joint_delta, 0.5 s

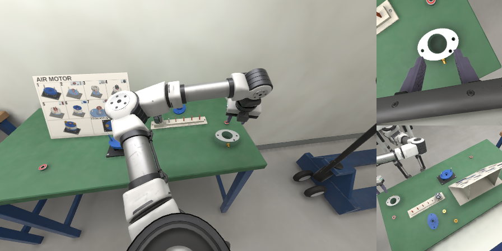R joints -23 102 75 117 94 92 -76, 647 -283 166, 37 -13 -92, -33 -94 0, 48. Torso joints 598. Camera 252 -13 545, 72 -12 -69, -16 -99 0

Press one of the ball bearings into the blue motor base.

R492421598426684350635500
